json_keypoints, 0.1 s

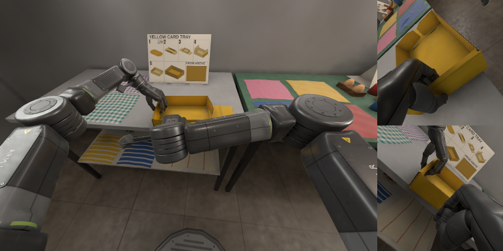R 463 112 903, 27 5 -96, 95 18 27, 0, tips 21 44 80, 17 47 124, 7 44 75, -10 40 66, -23 39 60. L 641 222 869, 0 0 -100, -1 100 0, 5, tips 15 -39 124, 21 -59 125, 4 -59 124, -12 -62 121, -27 -61 109. Base. Head 6 36. Camera 163 11 1267, 70 8 -71, 10 -99 -2
{"right": {"points": [431.1, 106.6, 1018.2, 453.5, 110.3, 900.0, 472.4, 113.9, 905.4], "thumb": [21.2, 44.0, 80.2], "index": [17.2, 47.5, 124.4], "middle": [6.5, 44.0, 74.8], "ring": [-10.1, 40.3, 66.4], "little": [-22.5, 38.8, 60.2]}, "left": {"points": [641.7, 222.0, 988.6, 641.1, 234.5, 868.5, 641.2, 209.3, 868.6], "thumb": [15.1, -39.0, 123.5], "index": [21.1, -59.4, 125.3], "middle": [3.6, -59.1, 124.1], "ring": [-12.2, -62.3, 120.9], "little": [-27.2, -60.5, 108.8]}, "base": [0.0, 0.0, 0.000], "head": [0.106, 0.627]}

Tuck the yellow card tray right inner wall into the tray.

{"right": {"points": [418.3, 75.5, 997.3, 439.5, 79.3, 878.8, 458.7, 83.1, 884.2], "thumb": [20.5, 44.7, 80.5], "index": [16.9, 47.4, 124.7], "middle": [6.6, 43.9, 74.7], "ring": [-10.2, 39.7, 66.4], "little": [-22.3, 38.9, 60.7]}, "left": {"points": [640.3, 222.7, 988.1, 639.7, 233.5, 868.1, 639.3, 213.5, 868.0], "thumb": [15.7, -47.9, 120.6], "index": [20.7, -51.8, 122.8], "middle": [3.8, -56.8, 123.3], "ring": [-11.9, -62.0, 121.0], "little": [-27.1, -60.2, 108.8]}}
